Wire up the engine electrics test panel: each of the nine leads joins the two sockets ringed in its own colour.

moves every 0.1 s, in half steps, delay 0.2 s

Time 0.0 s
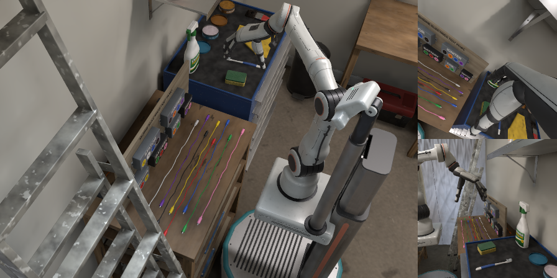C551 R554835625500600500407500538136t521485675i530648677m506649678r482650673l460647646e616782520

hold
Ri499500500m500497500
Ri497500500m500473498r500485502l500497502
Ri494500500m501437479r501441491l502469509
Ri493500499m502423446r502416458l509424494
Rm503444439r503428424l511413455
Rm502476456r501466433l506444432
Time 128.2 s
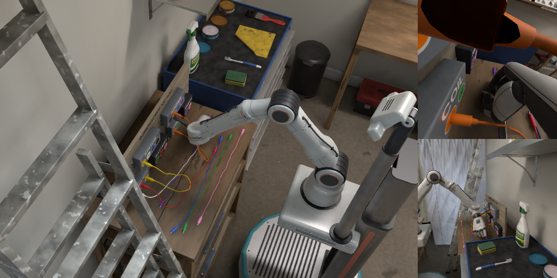C551 R505932601470593521557500582000t526556652i526582654m509562593r486558583l470558575e582805535

hold
Rt500509497i501491497m500501499r500502499l500501499
hold
hold
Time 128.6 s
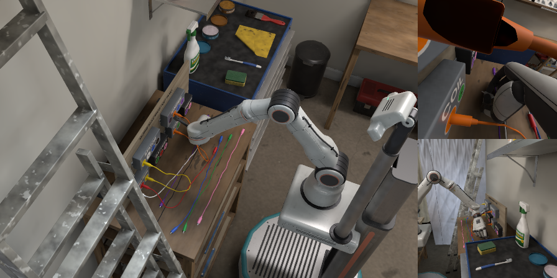C551 R505932601470593521557500582000t526556653i526582655m509563590r486559580l469559573e582805535

hold
hold
hold
hold
hold
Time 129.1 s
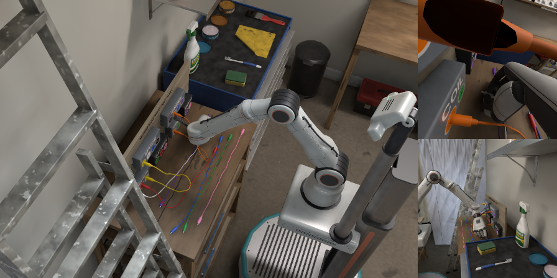C551 R505932601470593521557500582000t525556653i526582655m509564589r486560580l469560572e582805535

hold
hold
hold
hold
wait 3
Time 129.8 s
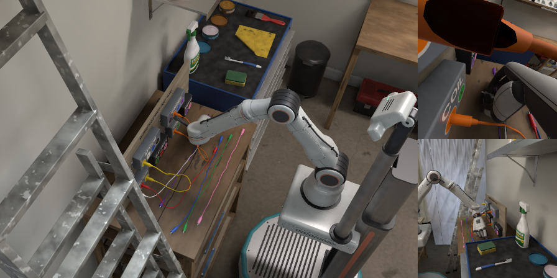C551 R505932601470593521557500582000t525556653i526582655m509564589r486560580l469560572e582805535

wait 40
Rt501512495i502489495
Rt502514493i503486493
R504504499t502515493
R506500498r500501499
R506496498t501515493
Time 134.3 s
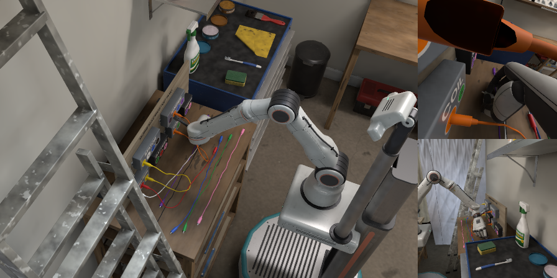C551 R505932601470593521557500582000t526556653i527582655m509564589r486560580l469560572e582805535

R508490498
R510480497
R509474495t501511495i501488495m500500499
R509472495t501507497i501492497m500501498r499501499l500500499
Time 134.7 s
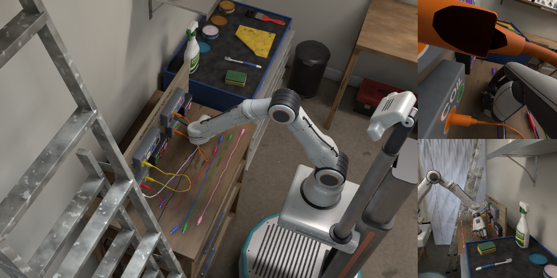C551 R506931601470593521557500582000t525556653i527582655m509564589r486561579l469560572e583803535

R507474496t501506497i501494497m500501499
R505482496i501494497l501500500
R504490499m500500501
hold
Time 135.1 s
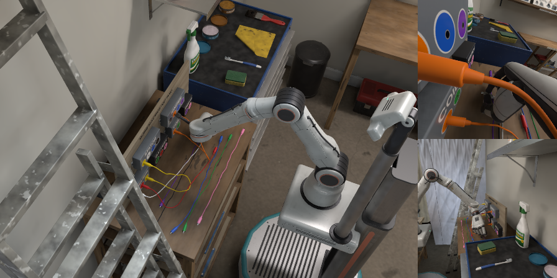C551 R507925600470593521557500582000t525556654i527582656m509565588r485562579l468560571e587801533

hold
hold
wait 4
R526498488497494503500
R553496475492488507500t500506497i501495497
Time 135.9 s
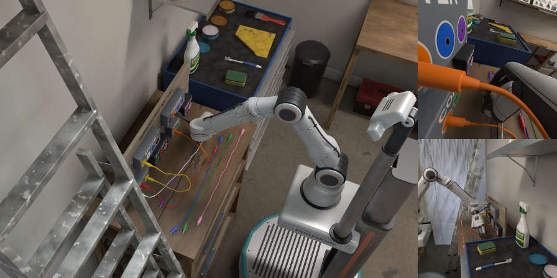C551 R507925600470593521557500582000t525556654i526581656m509565589r485562579l469560572e587800533

R579492465488484510500i501494497
R591492457486480509500t500507496i501493496
R600488444488478508500t501508496i501492496
R598480430489478505500t501509495i502491495
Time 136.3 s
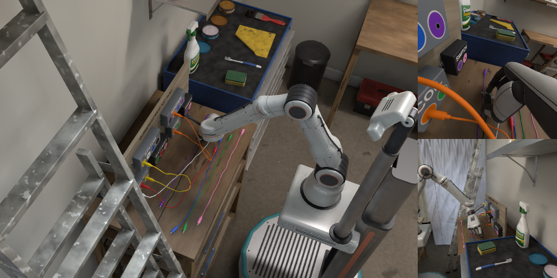C551 R521924592463592510547509588000t524556654i526582656m509565589r485562579l469560572e603791530

R586470413489480504500t501510495i502490495
R562460403490482501500t501511495
R509446407487490500500
R452434414485498498500
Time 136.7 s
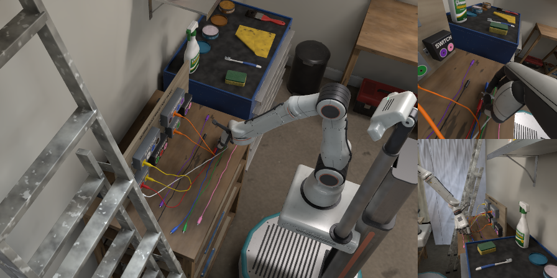C551 R538919576458591499534517592000t525556654i526581656m509565589r485562579l469560572e628783521

R416432419485500498500
R404436421487500498500
R400440420487502500500
R400444420490502501500
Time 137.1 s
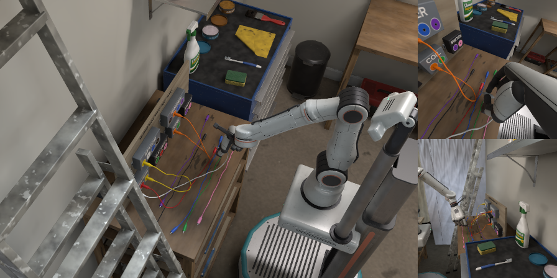C551 R528906557458590492533524591000t524556654i526582656m509565589r485562579l469560572e630782518

R399444418490500501500
R399446418490500501500
R399446418492502502500
R399448423492500502500
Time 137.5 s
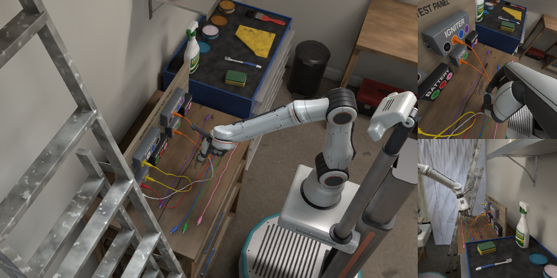C551 R507894540458590487535529589000t524556654i526582656m509565589r485562579l469560572e618784517

R402458440492500502500
R410472465
R429486488
R451494505
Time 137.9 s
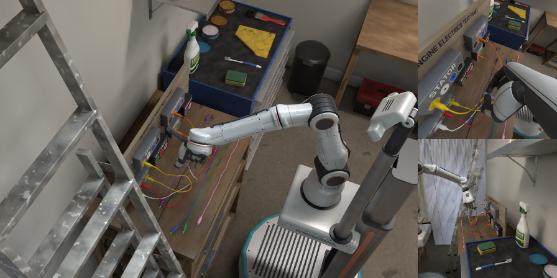C551 R486884525458589484536533587000t524556654i526582656m509565589r485562579l469560572e602790514

R474498510
R490498507
R499498503499500503500t501509496i502491496
R500498500t500505498i501495498
